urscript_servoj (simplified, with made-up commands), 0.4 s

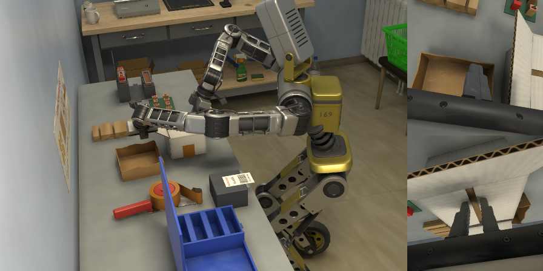R joints 117 13 -106 103 -93 65 71, 457 43 115, 43 17 -88, -37 93 0, 19. L joints 102 29 -109 53 -41 61 -57, 637 139 108, 23 -60 -77, -93 -36 0, 0. Torso joints 280. Base. Camera 138 1737 1096, 14 -84 -52, -99 -12 -6
right: servoj([2.0350, 0.2259, -1.8432, 1.7966, -1.6275, 1.1324, 1.2423])
right: rq_move(210)
left: servoj([1.7828, 0.5076, -1.9089, 0.9227, -0.7095, 1.0665, -0.9993])
left: rq_move(255)
set_torso([0.280])
set_base([0.000, 0.000, 0.0000])

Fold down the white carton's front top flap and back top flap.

right: servoj([2.0325, 0.2250, -1.8457, 1.7951, -1.6293, 1.1306, 1.2418])
left: servoj([1.9031, 0.5963, -1.9822, 1.1787, -0.7188, 0.9742, -0.8723])
